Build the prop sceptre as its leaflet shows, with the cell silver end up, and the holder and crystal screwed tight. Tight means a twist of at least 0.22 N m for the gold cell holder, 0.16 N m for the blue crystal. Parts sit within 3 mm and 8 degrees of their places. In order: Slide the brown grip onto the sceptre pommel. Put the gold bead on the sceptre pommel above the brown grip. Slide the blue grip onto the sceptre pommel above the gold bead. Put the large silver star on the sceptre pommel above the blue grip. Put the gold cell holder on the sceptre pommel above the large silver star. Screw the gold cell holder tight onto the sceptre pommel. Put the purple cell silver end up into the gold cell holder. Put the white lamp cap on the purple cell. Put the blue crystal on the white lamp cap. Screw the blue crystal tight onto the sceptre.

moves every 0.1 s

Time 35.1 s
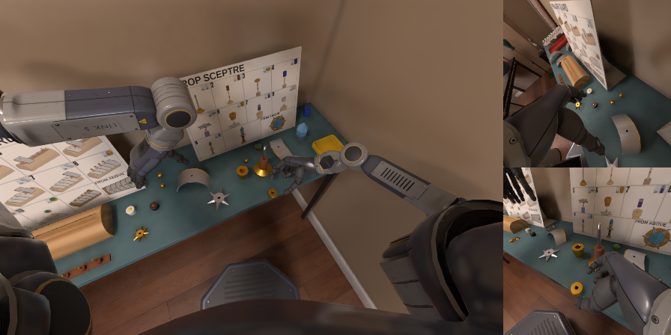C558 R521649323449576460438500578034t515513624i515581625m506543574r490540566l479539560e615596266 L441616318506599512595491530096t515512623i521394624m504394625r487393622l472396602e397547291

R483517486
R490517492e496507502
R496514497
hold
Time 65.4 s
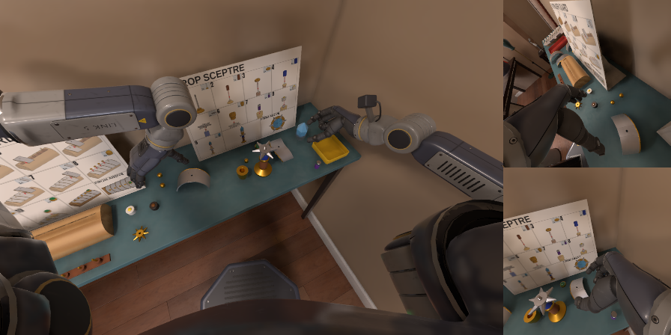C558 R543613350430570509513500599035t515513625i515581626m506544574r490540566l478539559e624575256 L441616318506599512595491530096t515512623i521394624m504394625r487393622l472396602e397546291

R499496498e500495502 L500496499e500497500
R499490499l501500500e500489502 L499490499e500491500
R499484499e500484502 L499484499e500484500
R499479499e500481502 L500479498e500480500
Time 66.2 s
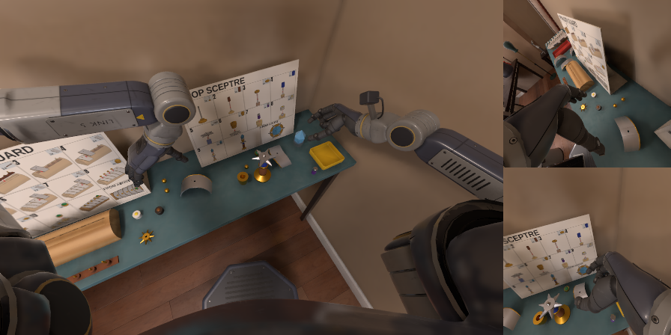C558 R543611350430570509513500599035t515513625i515581626m506544574r490540566l479539560e624573256 L441613318506599512595491530096t515512623i521394624m504394625r487393622l472396602e397545290

R499480499e499481502 L500481499e500481501
R499478499e500479502 L500479499e501479501
R500480499e500480502 L500480499e501480500
R500482499e500483502 L499482499e500483500
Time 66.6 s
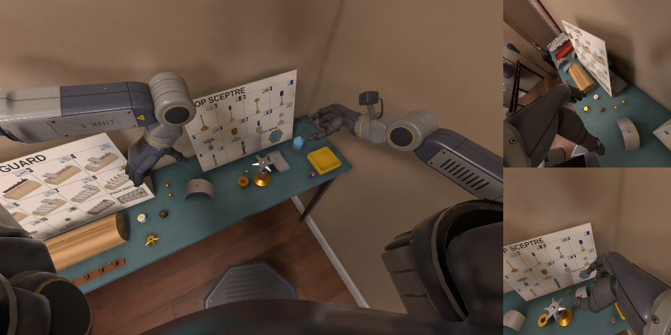C558 R543611350430570509513500599035t515513625i515581626m506544574r490540566l479539560e624573256 L441613318506599512595491530096t515512623i521394624m504394625r487393622l472396602e397545290

R499483499e499484501 L499483499e500484501
R499481499e499481501 L499482499e500481501
R499478498e500479501 L500479498e501479501
R500478498e500480501 L500479498e500480500
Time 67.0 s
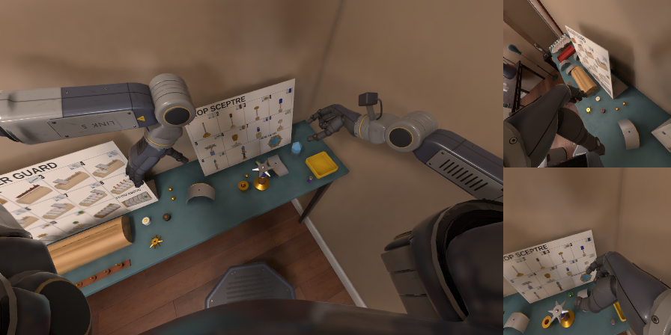C558 R543611350430570509513500599035t515513625i515581626m506544574r490540566l479539560e624574256 L441614318506599512595491530096t515512623i521394624m504394625r487393622l472396602e397546290

R500481498e500482502 L500481499e500481501
R500483499e499482502 L499483499e500483501
R499487499e499484502 L499487499e500485501
R499493499e499491502 L499494499
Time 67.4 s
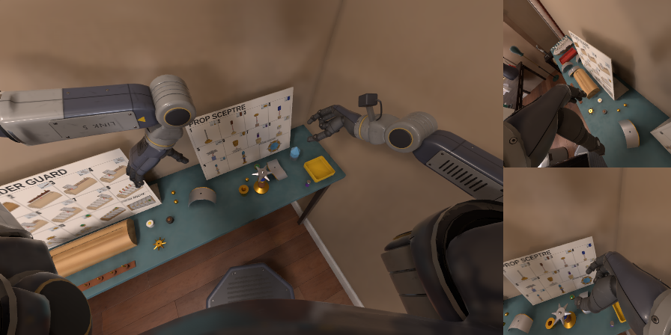C558 R543612350430570509513500599035t515513625i515581626m506544574r490540566l479539560e624574256 L441615318506599512595491530096t515512623i521394624m504394625r487393622l472396602e397546291

Re500498501
hold
hold
L499498498
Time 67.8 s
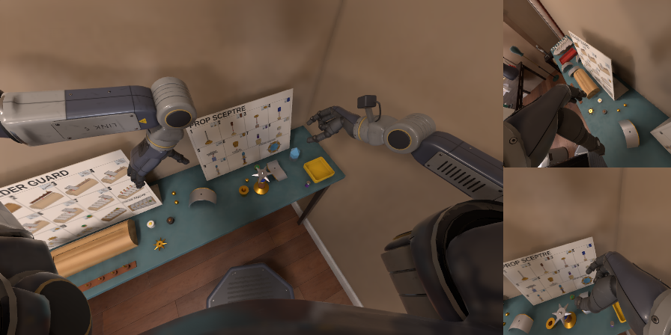C558 R543613350430570509513500599035t515513625i515581626m506544574r490540566l479539560e624574256 L441616318506599512595491530096t515512623i521394624m504394625r487393622l472396602e397547291

hold
Lm500503500
Li498500500m500520498r500513502l500503502
Li496500500m500547483r500540494l502524507
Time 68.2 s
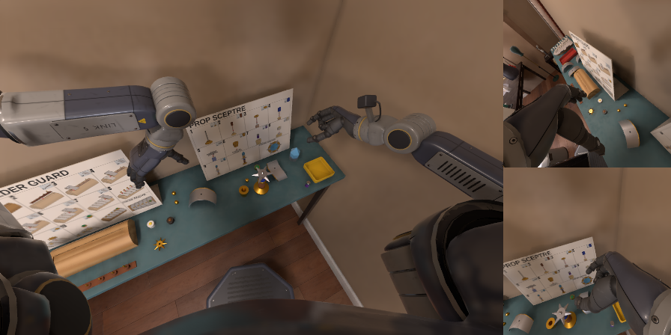C558 R543613350430570509513500599035t515513625i515581626m506544574r490540566l479539560e624574256 L441616318506599512595491530096t515512623i521394624m504401625r487396622l472396603e397546291

Li495500500m502555459r502561468l506556494
Lm503538455r503550450l507560465
Li498500500m502514468r502523457l504536454
Lr501505479l501509466
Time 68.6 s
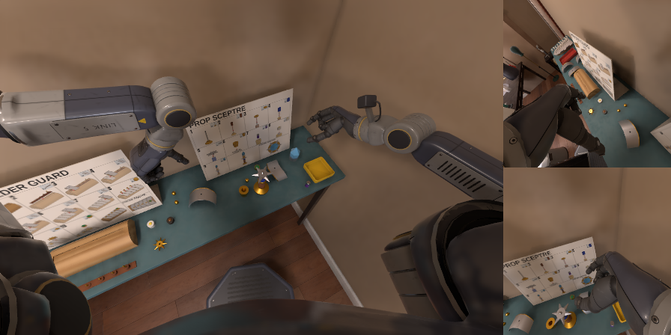C558 R543613350430570509513500599035t515513625i515581626m506544574r490540566l479539560e624574256 L441616318506599512595491530071t515512623i516396624m506456578r490460576l479462574e397546291

hold
Lr500500495
L500501499l501499498
L502504498500498498500r500500498
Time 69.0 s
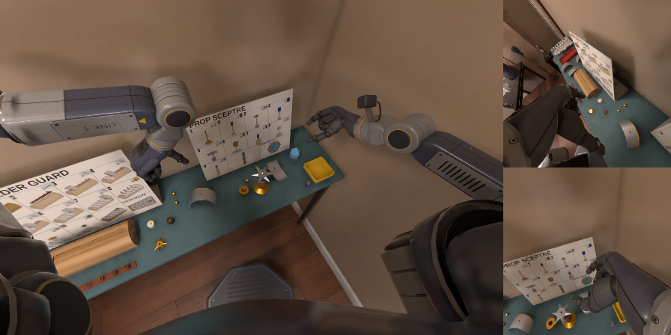C558 R543613350430570509513500599035t515513625i515581626m506544574r490540566l479539560e624574256 L441616318506599512595491530072t515512623i515394624m506456575r490460567l478461561e397547291

L505509496500495495500r500499499
L507514494500492492500e496507498
L511520492500489489500e494510497
L515524490499485486500e493513496
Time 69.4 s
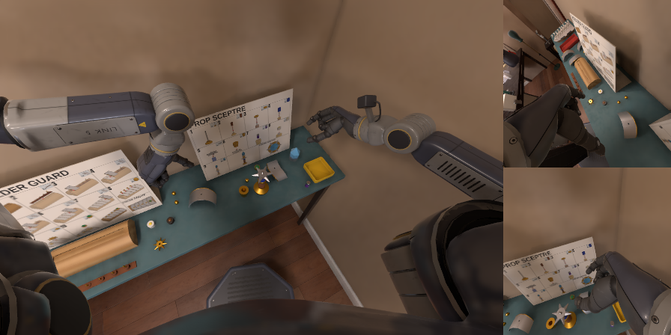C558 R543613350430570509513500599035t515513625i515581626m506544574r490540566l479539560e624575256 L445622316516598513589481540072t515512623i515394624m506456575r490460566l479461560e395550290

L519527489498480483500e491517494
L523528488497476481500e491519493
L528528487496472480500e489521491
L532527487495467479500e489525489
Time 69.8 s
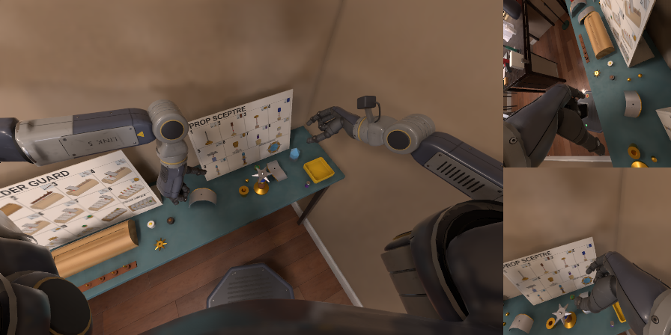C558 R543613350430570509513500599035t515513625i515581626m506544574r490540566l479539560e624575256 L456635312536591518562462569072t515512623i515394624m506456575r490460566l479461560e391559287

L536524488493463478500e489528487
L539521490490459478500e490530486
L540517494486455477500e491531484
L539513499483452477500e492534481
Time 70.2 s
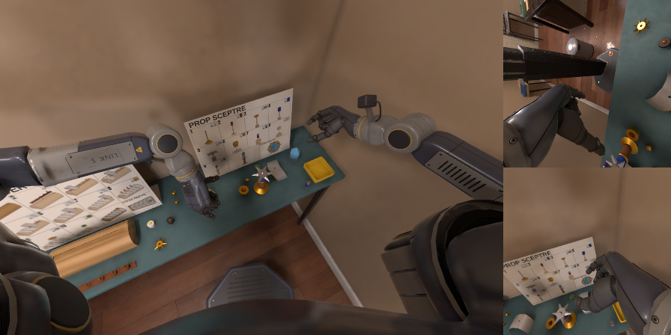C558 R543613350430570509513500599035t515513625i515581626m506544574r490540566l479539560e624574256 L474644309549581533496465594072t515512623i515394624m506456575r490460566l479461560e387571281

L537509505480449477500e493534479
L534506510476448477500e495534478
L529504516473448477500e498535477
L522504521471447478500
